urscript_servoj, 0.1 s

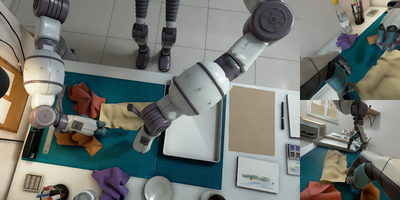R joints 60 25 -37 52 93 -78 -66, 769 -164 45, -22 27 -94, 31 93 20, 0, tips 22 52 151, 30 68 153, 6 68 153. L joints 90 24 -98 71 70 -58 41, 794 46 74, -34 5 -94, -91 23 34, 30, tips 21 -33 153, 30 -83 155, 6 -83 154. Torso joints 529. Base. Camera 924 78 1038, -29 -3 -96, -14 99 1
servoj([1.0486, 0.4325, -0.6522, 0.9123, 1.6252, -1.3551, -1.1496]) # right
rq_move(255) # right
set_thumb([0.022, 0.052, 0.151]) # right
set_index([0.030, 0.068, 0.153]) # right
set_middle([0.006, 0.068, 0.153]) # right
servoj([1.5664, 0.4228, -1.7054, 1.2398, 1.2274, -1.0058, 0.7098]) # left
rq_move(191) # left
set_thumb([0.021, -0.033, 0.153]) # left
set_index([0.030, -0.083, 0.155]) # left
set_middle([0.006, -0.083, 0.154]) # left
set_torso([0.529])
set_base([0.000, 0.000, 0.0000])

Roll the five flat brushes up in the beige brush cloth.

servoj([1.0741, 0.4059, -0.6456, 0.8182, 1.6421, -1.3787, -1.1783]) # right
rq_move(254) # right
set_thumb([0.023, 0.054, 0.150]) # right
set_index([0.030, 0.066, 0.153]) # right
servoj([1.5660, 0.4230, -1.7050, 1.2393, 1.2286, -1.0054, 0.7086]) # left
rq_move(190) # left
set_thumb([0.022, -0.033, 0.153]) # left
set_base([0.000, 0.000, -0.0001])
